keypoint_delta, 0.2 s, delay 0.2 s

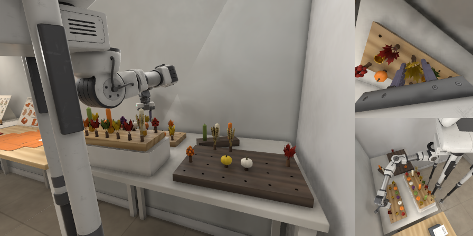R -218 279 1148, 0 100 -1, 93 1 37, 39. Base. Camera 382, -1 23 97, 100 5 0

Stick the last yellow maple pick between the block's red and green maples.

R500511500506499503494499498
